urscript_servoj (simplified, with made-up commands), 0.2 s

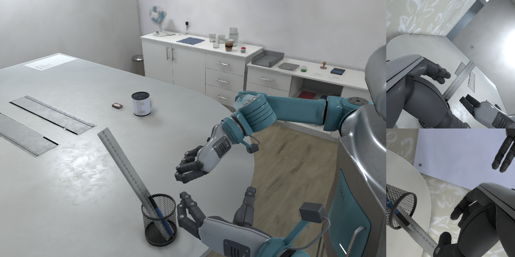R joints 97 16 -67 108 38 -77 -12, 570 30 203, 84 -17 -51, 20 98 0, 15, tips 18 26 107, 17 68 108, 7 43 74. L joints 46 41 6 126 80 -71 89, 479 187 269, 11 -99 -12, -99 -13 10, 96, tips 15 12 123, 21 -106 124, 4 -106 125. Torso joints 271. Camera 488 581 642, 7 -86 -51, -100 -7 -1
right: servoj([1.6924, 0.2762, -1.1667, 1.8780, 0.6687, -1.3357, -0.2171])
right: rq_move(215)
right: set_thumb([0.018, 0.026, 0.107])
right: set_index([0.017, 0.068, 0.108])
right: set_middle([0.007, 0.043, 0.074])
left: servoj([0.8064, 0.7227, 0.1024, 2.2028, 1.4039, -1.2369, 1.5556])
left: rq_move(0)
left: set_thumb([0.015, 0.012, 0.123])
left: set_index([0.021, -0.106, 0.124])
left: set_middle([0.004, -0.106, 0.125])
set_torso([0.271])

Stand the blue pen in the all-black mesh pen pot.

right: servoj([1.7702, 0.3180, -1.1155, 1.9377, 0.7732, -1.4060, -0.2125])
right: rq_move(214)
right: set_thumb([0.017, 0.026, 0.107])
right: set_index([0.018, 0.068, 0.108])
